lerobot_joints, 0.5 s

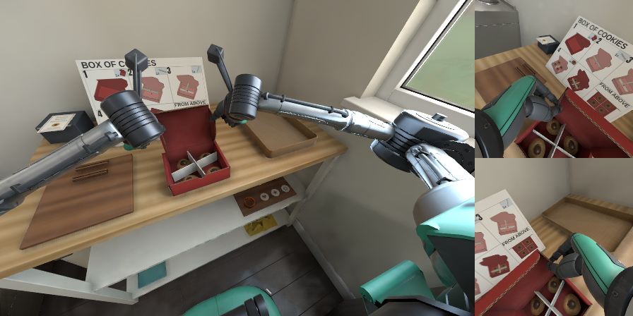R joints 85 52 -74 121 37 -83 140, 572 -124 170, 53 51 -68, 59 -80 -14, 0, tips 17 40 124, 16 54 126, 7 45 62, -11 42 56, -22 41 51. L joints 74 29 -65 117 22 -106 146, 554 41 168, 61 -42 -67, -45 -88 15, 0, tips 19 -37 125, 16 -53 126, 7 -45 63, -10 -43 56, -22 -42 51. Torso joints 229. Base. Camera 143 -30 432, 66 -27 -70, -34 -94 5
{"right_j1.pos": 85.1, "right_j2.pos": 52.0, "right_j3.pos": -73.9, "right_j4.pos": 121.3, "right_j5.pos": 37.5, "right_j6.pos": -83.0, "right_j7.pos": 139.8, "right_grip.pos": 0, "right_thumb_x.pos": 16.8, "right_thumb_y.pos": 39.5, "right_thumb_z.pos": 124.2, "right_index_x.pos": 16.2, "right_index_y.pos": 53.6, "right_index_z.pos": 126.1, "right_middle_x.pos": 6.6, "right_middle_y.pos": 44.8, "right_middle_z.pos": 62.5, "right_ring_x.pos": -10.5, "right_ring_y.pos": 42.4, "right_ring_z.pos": 56.1, "right_little_x.pos": -21.9, "right_little_y.pos": 41.3, "right_little_z.pos": 51.1, "left_j1.pos": 74.0, "left_j2.pos": 28.6, "left_j3.pos": -65.1, "left_j4.pos": 116.7, "left_j5.pos": 21.7, "left_j6.pos": -106.3, "left_j7.pos": 145.6, "left_grip.pos": 0, "left_thumb_x.pos": 19.2, "left_thumb_y.pos": -36.5, "left_thumb_z.pos": 124.8, "left_index_x.pos": 16.3, "left_index_y.pos": -53.4, "left_index_z.pos": 126.1, "left_middle_x.pos": 6.7, "left_middle_y.pos": -44.7, "left_middle_z.pos": 63.0, "left_ring_x.pos": -9.9, "left_ring_y.pos": -43.2, "left_ring_z.pos": 56.0, "left_little_x.pos": -21.9, "left_little_y.pos": -41.5, "left_little_z.pos": 50.7, "t1.pos": 228.5, "forward.pos": 0.0, "left.pos": 0.0, "turn_left.pos": 0.0}

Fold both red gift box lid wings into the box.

{"right_j1.pos": 82.5, "right_j2.pos": 47.0, "right_j3.pos": -79.2, "right_j4.pos": 127.0, "right_j5.pos": 21.8, "right_j6.pos": -95.5, "right_j7.pos": 154.2, "right_grip.pos": 0, "right_thumb_x.pos": 16.2, "right_thumb_y.pos": 58.4, "right_thumb_z.pos": 116.3, "right_index_x.pos": 21.4, "right_index_y.pos": 28.9, "right_index_z.pos": 115.0, "right_middle_x.pos": 6.6, "right_middle_y.pos": 44.8, "right_middle_z.pos": 62.4, "right_ring_x.pos": -10.7, "right_ring_y.pos": 42.6, "right_ring_z.pos": 55.8, "right_little_x.pos": -21.9, "right_little_y.pos": 42.3, "right_little_z.pos": 51.1, "left_j1.pos": 73.4, "left_j2.pos": 23.9, "left_j3.pos": -73.5, "left_j4.pos": 117.9, "left_j5.pos": 9.1, "left_j6.pos": -113.5, "left_j7.pos": 154.1, "left_grip.pos": 0, "left_thumb_x.pos": 15.1, "left_thumb_y.pos": -57.4, "left_thumb_z.pos": 115.8, "left_index_x.pos": 20.3, "left_index_y.pos": -30.3, "left_index_z.pos": 115.0, "left_middle_x.pos": 6.7, "left_middle_y.pos": -44.7, "left_middle_z.pos": 62.9, "left_ring_x.pos": -10.1, "left_ring_y.pos": -43.0, "left_ring_z.pos": 55.8, "left_little_x.pos": -21.5, "left_little_y.pos": -41.5, "left_little_z.pos": 50.7, "t1.pos": 228.4, "forward.pos": 0.0, "left.pos": -0.1, "turn_left.pos": 0.0}
